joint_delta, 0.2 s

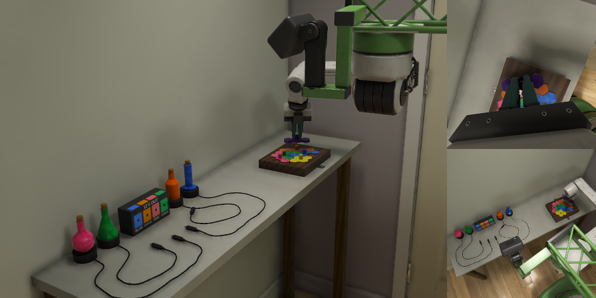R joints 97 85 -93 92 -114 78 68, 678 -446 885, 12 -33 -94, -94 -35 0, 12. Torso joints 370. Base. Camera 142 1310 1484, 40 -85 -34, -91 -42 -4

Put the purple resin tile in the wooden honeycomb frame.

R501493496499498495501488 B500500500
